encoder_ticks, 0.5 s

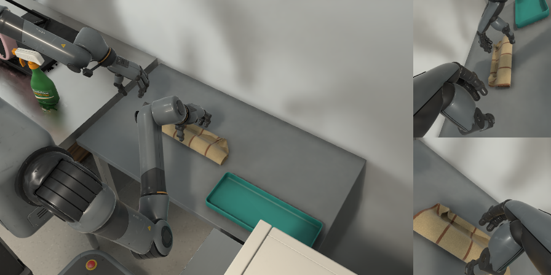R joints 14 22 -32 112 3 -81 40, 555 -123 82, 0 0 -100, 100 2 0, 70, tips 17 4 124, 28 90 124, 6 90 125, -16 90 121. L joints 79 73 -97 123 66 -28 25, 530 97 136, 0 -1 -100, -59 80 -1, 34, tips 17 -21 123, 26 -72 125, 6 -72 124, -15 -72 121. Torso joints 740. Base. Camera -105 -698 1131, 50 38 -78, 60 -80 0
2204,2298,1686,3322,2086,1128,2498,70,17,4,124,28,90,124,6,90,125,-16,90,121,2948,2879,941,3443,2804,1732,2329,34,17,-21,123,26,-72,125,6,-72,124,-15,-72,121,740,0,0,2048

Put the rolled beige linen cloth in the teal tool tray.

2201,2289,1664,3278,2062,1172,2509,70,17,4,124,27,91,125,6,90,125,-16,90,121,2947,2880,941,3443,2803,1733,2329,35,17,-20,123,26,-72,125,6,-73,125,-15,-72,122,740,0,0,2048
